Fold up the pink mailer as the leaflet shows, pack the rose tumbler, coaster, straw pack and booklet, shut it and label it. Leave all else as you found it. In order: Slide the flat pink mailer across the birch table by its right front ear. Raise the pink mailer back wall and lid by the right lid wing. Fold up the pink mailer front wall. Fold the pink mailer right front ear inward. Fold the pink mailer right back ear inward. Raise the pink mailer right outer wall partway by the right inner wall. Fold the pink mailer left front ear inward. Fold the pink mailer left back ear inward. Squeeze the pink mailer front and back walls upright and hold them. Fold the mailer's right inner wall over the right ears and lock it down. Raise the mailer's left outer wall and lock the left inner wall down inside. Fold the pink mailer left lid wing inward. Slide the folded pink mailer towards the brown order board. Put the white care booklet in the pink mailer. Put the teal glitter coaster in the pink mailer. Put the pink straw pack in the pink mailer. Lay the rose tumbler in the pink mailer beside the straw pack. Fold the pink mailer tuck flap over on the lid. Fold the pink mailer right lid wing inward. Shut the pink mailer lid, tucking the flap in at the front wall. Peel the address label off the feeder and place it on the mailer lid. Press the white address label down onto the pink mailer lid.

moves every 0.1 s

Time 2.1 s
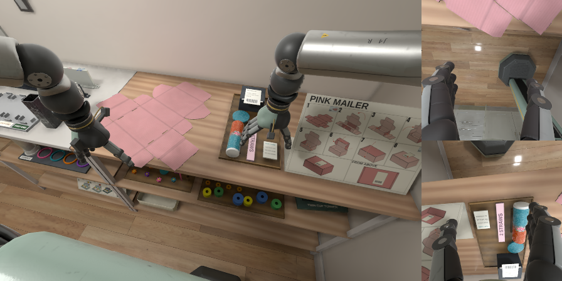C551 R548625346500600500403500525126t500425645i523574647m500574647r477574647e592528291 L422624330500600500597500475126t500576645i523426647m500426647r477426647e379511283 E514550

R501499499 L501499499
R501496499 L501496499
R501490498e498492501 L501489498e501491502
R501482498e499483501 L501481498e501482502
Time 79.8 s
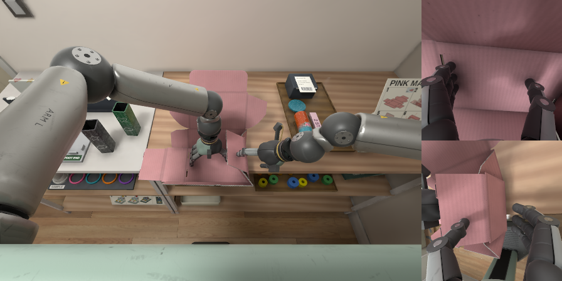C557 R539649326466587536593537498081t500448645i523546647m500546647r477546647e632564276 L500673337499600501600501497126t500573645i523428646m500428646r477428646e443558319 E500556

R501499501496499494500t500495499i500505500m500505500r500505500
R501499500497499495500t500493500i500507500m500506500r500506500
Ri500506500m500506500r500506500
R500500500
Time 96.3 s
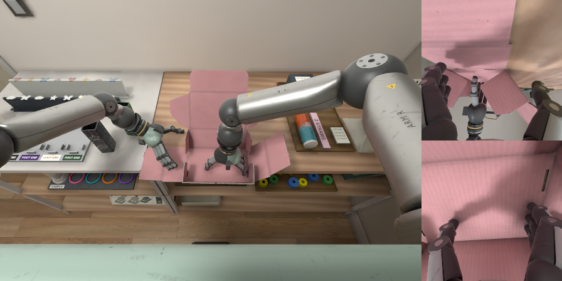C557 R516673327500600500600500498125t500428645i523570647m500570647r477571647e577560316 L469667346571569487517500598126t500589635i523410637m500410637r477410637e388580295 E500556

Lt500519488i500482489
Rm500501499 Lt500510492i500491494
hold
Rr500498500 Lr500498499
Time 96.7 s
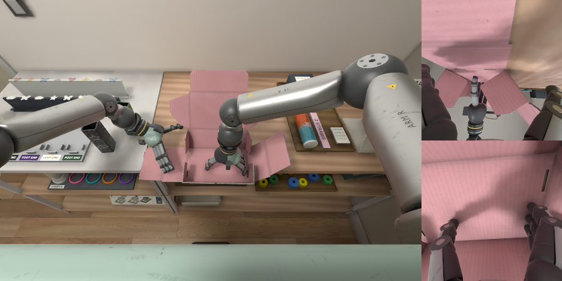C557 R516673327500600500600500498125t500427645i523570647m500570646r477571647e577560316 L469667346571569487518500598126t500602626i523397629m500398629r477399629e388580295 E500556

Ri500501501 L504500497500501498500
Rt500501500m500501500r500497501 L508499493499501495500
Rr500497501 L510500493499501494500
Rm500501500 L510501495499502494500
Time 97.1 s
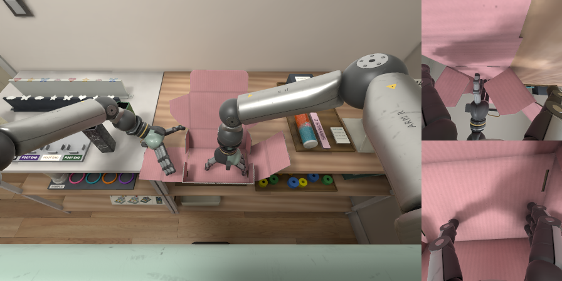C557 R516673327500600501600500498126t500427645i523571647m500571646r477571646e577560316 L472667344575564485519500598126t500603625i523397629m500398629r477397629e388582294 E500556

L510501498500503495500
L510501500500502495500
Ri500500499 L510501500500502495500
L509501499500502496500
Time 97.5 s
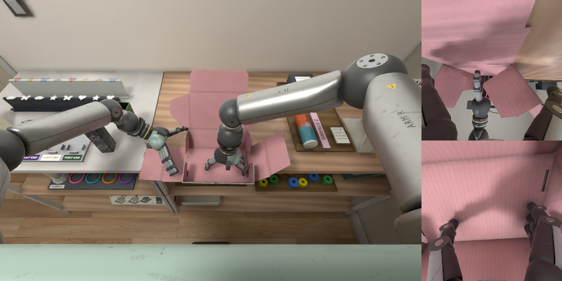C557 R516673327500600501600500498126t500427645i523571647m500571646r477571646e577560316 L476667344579558483523498597126t500603625i523397629m500398629r477397629e391584295 E500556

L509501499500502496500
Rm500499501 L509501499499502495500
Rt500502501r500497502 L506501493500503497500
Rr500496502 L501502484501503500500
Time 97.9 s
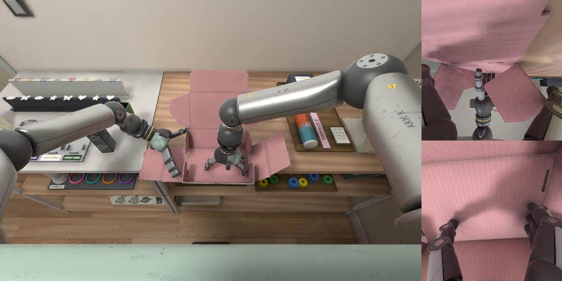C557 R516673327500600500600500498126t500427645i523571646m500571647r477571646e577560315 L479667341582554479526497596126t500603625i523397629m500398629r477397629e393586296 E500556

L498502479502502502500
L498503478502501503500
L504505481503496505500
Ri500499500m500498500 L510506486504489506500i500501500r500501500
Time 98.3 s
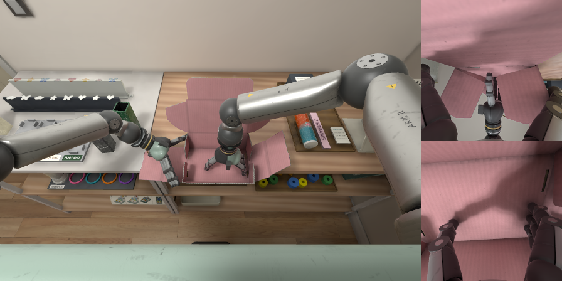C557 R516673327500600500600500498126t500427645i523571646m500571647r477571647e577560315 L479669333579559485523494597126t500603624i523397629m500398629r477397629e386586289 E500556

Rt500503501 L515502494502486502500t500498501m500501500
L517496500498487496500t500499501
Ri500499501m500498501 L513493504496492494500t500499501i500501501m500501501
L508492504497497494500t500496503i500501501r500502502
